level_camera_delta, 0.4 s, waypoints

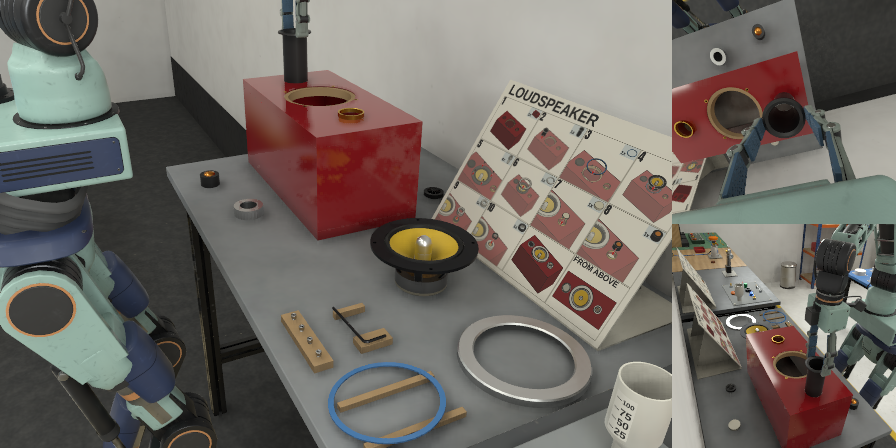R -87 229 1341, 0 100 -1, -42 1 91, 70. Base. Camera 549, 0 47 88, 100 0 0

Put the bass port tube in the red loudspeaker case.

R500549500501499500490 B500500500
